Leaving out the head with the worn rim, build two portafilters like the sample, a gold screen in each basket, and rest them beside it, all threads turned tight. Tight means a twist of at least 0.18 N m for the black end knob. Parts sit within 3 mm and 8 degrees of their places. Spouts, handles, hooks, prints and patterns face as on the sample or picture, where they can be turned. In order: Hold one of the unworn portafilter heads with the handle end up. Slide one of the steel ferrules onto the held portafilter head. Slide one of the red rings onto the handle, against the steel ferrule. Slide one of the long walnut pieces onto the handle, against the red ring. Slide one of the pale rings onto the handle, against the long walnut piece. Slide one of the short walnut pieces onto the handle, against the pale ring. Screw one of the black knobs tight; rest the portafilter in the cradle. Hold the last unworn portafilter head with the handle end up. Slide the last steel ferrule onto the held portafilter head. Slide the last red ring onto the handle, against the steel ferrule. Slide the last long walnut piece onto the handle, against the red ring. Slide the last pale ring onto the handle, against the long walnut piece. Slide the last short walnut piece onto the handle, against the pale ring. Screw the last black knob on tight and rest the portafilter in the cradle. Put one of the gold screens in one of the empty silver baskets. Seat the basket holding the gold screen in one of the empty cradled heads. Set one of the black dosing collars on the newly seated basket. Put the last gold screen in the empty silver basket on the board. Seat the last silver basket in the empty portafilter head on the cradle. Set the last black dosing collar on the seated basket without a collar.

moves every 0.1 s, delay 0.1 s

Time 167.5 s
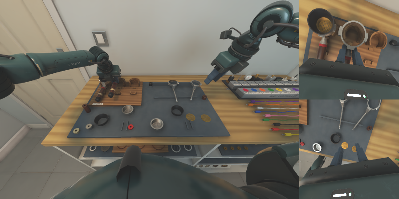C545 R563561342487596526591500542039e623519275 L445592385500590544600497504020e406529298

L505515499
L506514498
L505511499
L503505499499501500500
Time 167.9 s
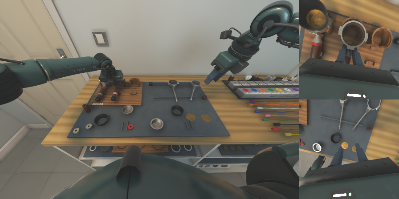C545 R563561342487596526591500542039e623519275 L447598385501590543600498504020e407533299

hold
L500499500
hold
hold
L500499502
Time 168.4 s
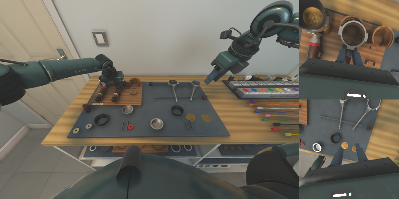C545 R563561342487596526591500542039e623519275 L448600385501591543600498503020e408534300

L499500504501499500500
L499501505
L499501506
L499500506
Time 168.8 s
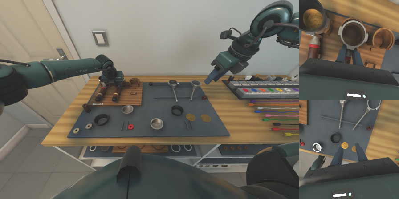C545 R563561342487596526591500542039e623519275 L447600387501590543600498504020e409534300

L499500505
L499501505501500500500
L500503504
L500504502
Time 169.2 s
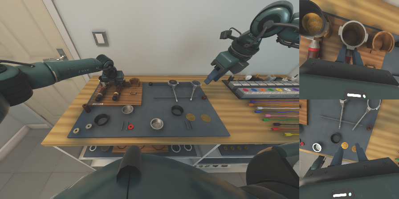C545 R563561342487596526591500542039e623519275 L447601389501590544600497504020e410535301

L500504501
L500504500
L500505500
L500505499
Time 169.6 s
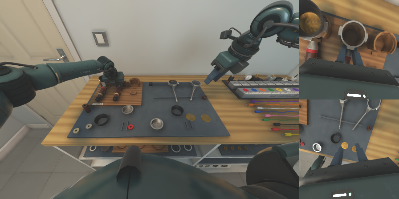C545 R563561342487596526591500542039e623519275 L447603390501590544600498504020e411537301

L500499500
hold
hold
hold
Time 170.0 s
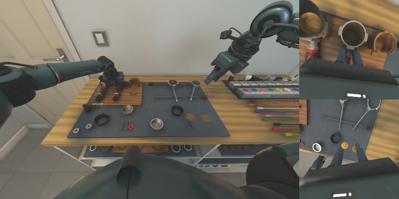C545 R563561342487596526591500542039e623519275 L447603390501590544600498504020e411537301

hold
hold
L500500499500500500510
L500500499500500500509
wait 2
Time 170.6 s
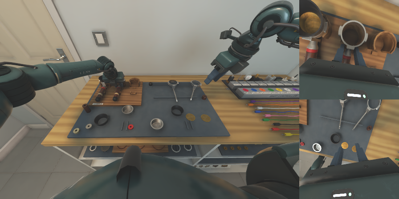C545 R563561342487596526591500542039e623519275 L447603390501590544600498504030e411537301

R500501502500501500500 L500498499
R502506508501504500500 L500487494
R504511515502509500500 L499475487
R505517523502513500500e496503511 L494466476499501500500
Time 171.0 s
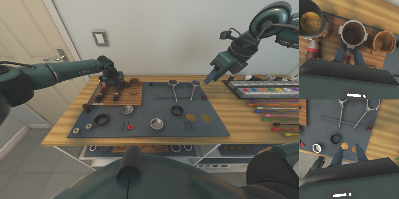C545 R564562343488596527592500540039e622519275 L447601389501590544600498504029e410535301

R506521529503516500500 L487464467498502500510
R507523532503518500500 L479469461497503500500
R507522532504519500500 L473476457497504501500
R507523532504518500500 L471479455497504501500
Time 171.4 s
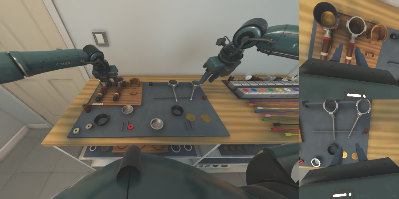C545 R566570354495594532598499519039e620519281 L442587376501590543600498501039e398526293

R507523531504518500500 L470480455496504501500
R508523531503518500500e487506521 L471480455496505501500
R508523531503518500500 L470480455496505501500
R508523531504518500500 L470480455496504500500e472495457
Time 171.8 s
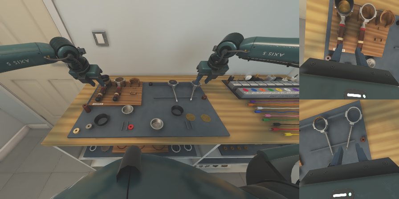C545 R570580368504593537600499493039e615520290 L430578358503592539600499495039e382522278

R507522531504518500500 L470479455496504500500
R507520528503517500500 L470480454496504501500
R506518525503515499500 L471480455496504501500
R505514519503511499500 L472481458496504501500
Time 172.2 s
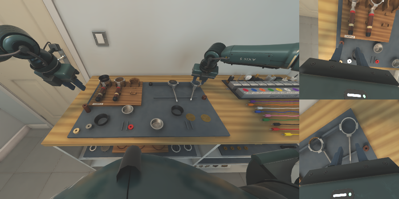C545 R573589380514591538595499467039e607522299 L418569339504594534599499489039e371521260

R503509512502507500500 L475483462496504501500
R502504506501504500500 L481487470497503501500
L487491480498502500500
L493496490
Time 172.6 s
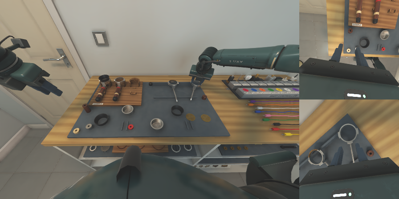C545 R575594386519590539590500456039e603524303 L408562324505595530599500484039e366525245

R500500500
hold
hold
R502511502500501500500
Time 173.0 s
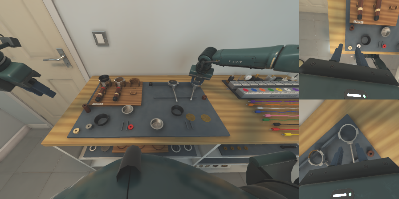C545 R575594386519590539590500456039e603524303 L406561321505595529599500483039e365526242

R504522504500502501500
R505529505500502501500
R503527506
R502522505
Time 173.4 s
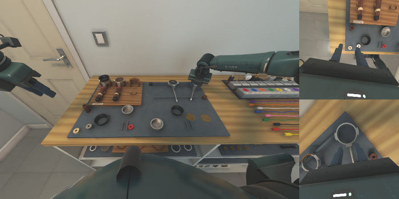C545 R576603387519590539589500454039e602527305 L406561321505596529599500484039e365526242

R501516503
R501508501
hold
hold
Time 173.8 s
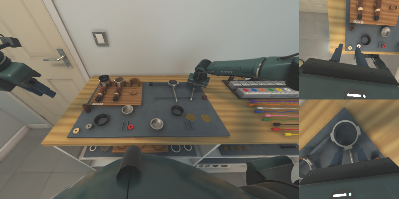C545 R577608388520590539589500454039e600530307 L406561321505596529599500484039e365526243

R500500500500500500461
hold
hold
hold
hold
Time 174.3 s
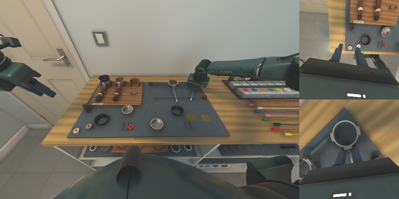C545 R577608389520590539589500454021e600530307 L406561321505596529599500484039e365526243

hold
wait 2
R499486500 L505511500501505500500
R497473498499501501500 L511523500503509499500
R489465491496503505500e503482494 L517536499505514498500
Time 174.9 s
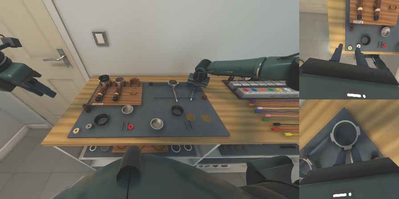C545 R577607388520590538589500454020e600530306 L407562321506595530598500481039e365526242

R480470482493506509500 L520542499506517497500
R474479477491507513500 L522546499507519497500
R471490475489508515500 L523546498507519497500
R470494474489508515500 L524544495506518497500
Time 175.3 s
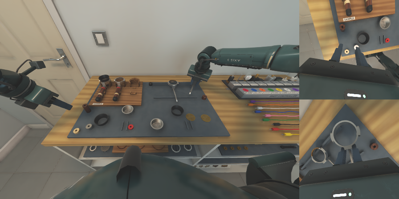C545 R570595382511595530585507447020e602524304 L415579321517592534591499459039e364532240

R470495474489508515500 L524540491506516497500e500507497
R470495474489508515500 L519531490505512498500
R470494474489509515500 L514520491504509499500
R470494474489508515500 L508510495
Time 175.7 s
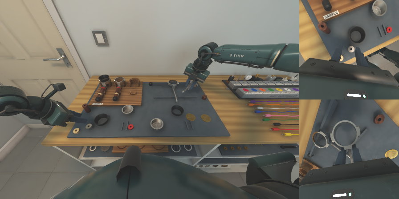C545 R557593372492599515575516436020e603525303 L424595318528589537579500439039e363536239

R470494475489508515500 L503503498
R470493475489508515500
R470492475489508515500
R470493475489508514500e505502496
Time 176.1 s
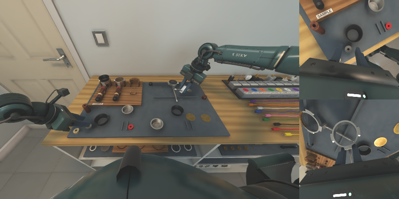C545 R544590361471596502563520425020e605527302 L426598316530588537577501436039e363536238

R471493475489508514500
R471492476489509515500
R470492476489509515500
R470492476490508515500
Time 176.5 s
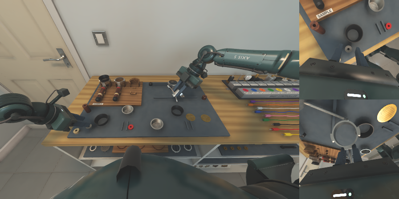C545 R531587351451587492548519415020e608529300 L426598316530588537577500436039e363536238

R470491476490508515500
R471491476489508515500
R471491476489508515500
R471491476489508515500
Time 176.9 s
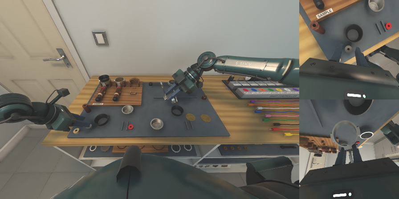C545 R519584341433573487533515407020e610533298 L426598316530588537577500436039e363536238

R472491477489508515500
R473491478490508514500
R475491480491507513500
R481493485493506511500
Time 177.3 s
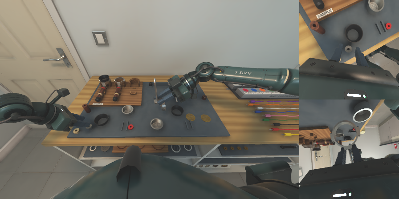C545 R506581332417555487520506402020e612537297 L426598316530588537577500436039e363536238

R488496490495504507500
R494498495497502504500
hold
hold
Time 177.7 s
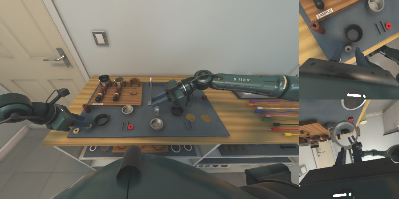C545 R500579327411544488513500401020e613540296 L426598316530588537577500436039e363536238

hold
L501508501
L502517501500500499500
R500499500 L502520501
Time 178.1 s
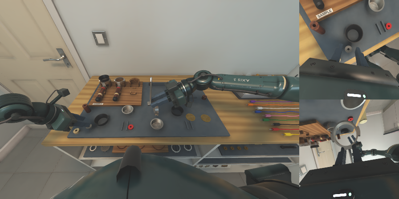C545 R500579327411543488513500401020e613540296 L426599316530588537577500436039e363536239

L501517500
L500514500
L500511500
L500506500
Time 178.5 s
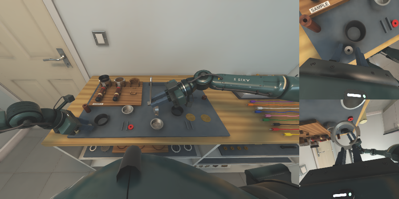C545 R500578327411544488513500401020e613540296 L427607317531588537577500436039e364538241

hold
hold
L499500500500500500461
hold
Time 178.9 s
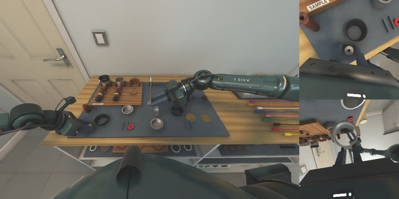C545 R500578327411544488513500401020e613540296 L427608317531588537577500436039e364538241

L500500500
hold
hold
hold
L502486500
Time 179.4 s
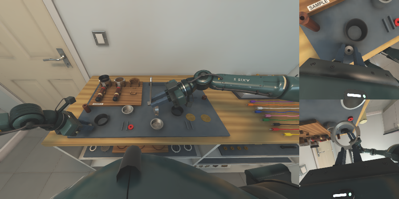C545 R500579327411544488513500401020e613540296 L427608317531588537577500436025e364538241

L505472500
L515460502500501500500
L527455503500503500500
L535454504500503501500e507479527
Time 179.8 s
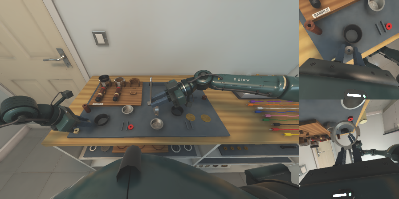C545 R500578327411544488513500401020e613540296 L429599317531588537577500436025e364536241

Re500497501 L538456504500503500500
L539456505500503500500
L540456505500504500500
L539457504501504500500
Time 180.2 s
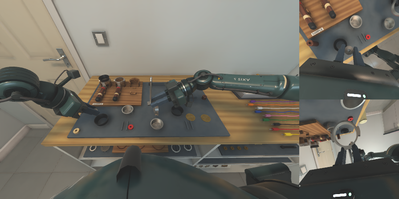C545 R500578327411543488513500401020e612539296 L445580319532588535574500433025e368527253

L539457504501503500500
L539457500500503500500
L539457495500503500500
L538457488501503500500e523469515
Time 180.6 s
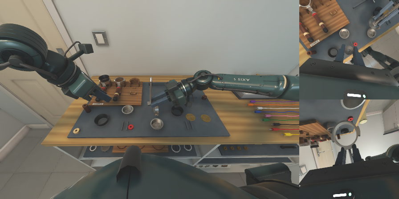C545 R500579327411544488513500401020e612539296 L461562320533588534571501429025e376515266

L537459483501503500500e524469511
L540463484500503500500e528470513
L544468488500503500500e533472516
L547478498500503500500e538476520
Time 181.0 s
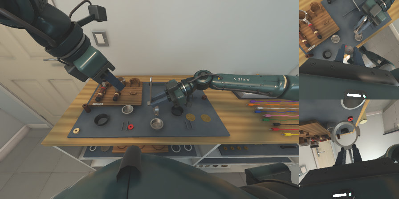C545 R500578327411544488513500401020e613539296 L477544314534588534568502426025e387502273

L547488507e540482522
L537496511500502499500e533490519
R500500500 L525499510
L512500506
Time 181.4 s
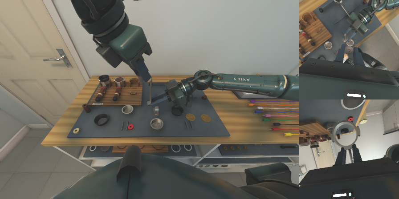C545 R500578327411543488513500401020e612539296 L495538315535588532565502424025e403494281

L504500502
hold
hold
hold
L501500510
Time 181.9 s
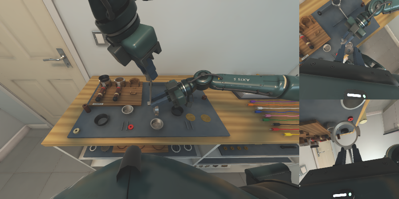C545 R500579327411544488513500401020e612539296 L499538317536588532565502424025e406494282

L503501520499500500500
L504502525
L504503522
L502506513
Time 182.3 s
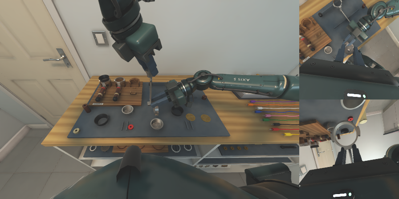C545 R500579327411544488513500401020e612539296 L500539323536588531565501424025e408496285

L501509505
L500510502
L500511500
L500511500
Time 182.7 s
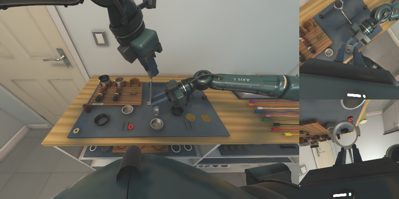C545 R500579327411544488513500401020e612539296 L500542327536588532565501424025e409498287

L499510500
L499506500
L500503500499500500500
hold
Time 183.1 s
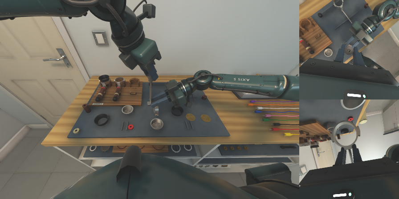C545 R500579327411544488513500401020e612539296 L500546327536588532565501424025e409499288

L500500499
L500501499
L500511500
L500523500
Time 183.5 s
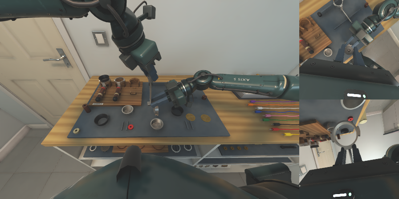C545 R500579327411544488513500401020e612539296 L500546327536588531565500424025e409499288

L500533501e499508504
L499536501
L500536500
L500534500501500499500
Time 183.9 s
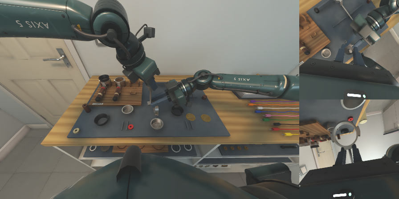C545 R500578327411544488513500401020e612539296 L500556327536588531565500424025e409502290

L500527500
L499519500500500500514
L499510500
hold
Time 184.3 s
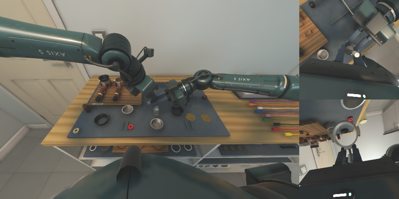C545 R500578327411544488513500401020e613539296 L500570327536588531565500424026e409507293

hold
hold
hold
L491498492
L481499484
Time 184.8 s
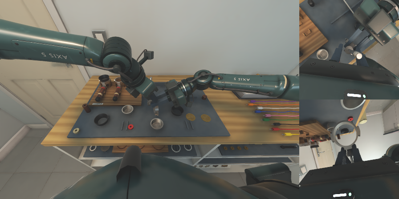C545 R500578327411544488513500401020e612539296 L500571327536588531565500424039e409507293

L473506480500504500500
L470516480500510500500e468512484
L473526486500515500500e469519487
L479532493500517500500
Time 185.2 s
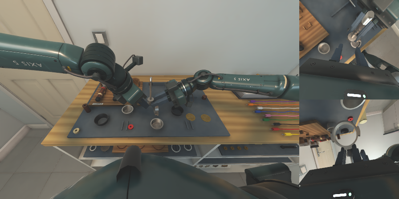C545 R500578327411544488513500401020e612539296 L490574320538588529560500420039e398510287

L483535496500518500500
L483535497500518500500
L483533497500518500500
L485529497500516500500
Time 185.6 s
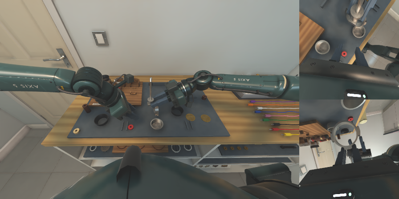C545 R500579327411544488513500401020e612540296 L482588318544588518537500407039e389521284

L488522498500512500500
L492515498500508500500
L496508499500504500500
hold
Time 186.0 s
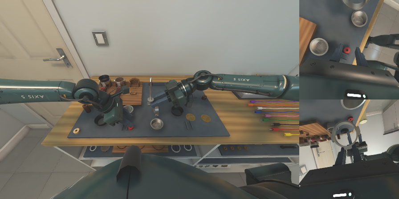C545 R500579327411544488513500401020e612539296 L477598317547588510520500402039e385529282

hold
hold
hold
L500510501500501501500
L500520501e504506505
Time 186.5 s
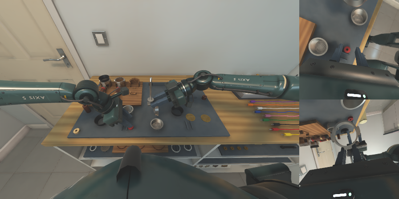C545 R500579327411544488513500401020e612540296 L477598316547588509519500402039e385529282

L500524501e505508506
L499522501
L499518500
L500513499
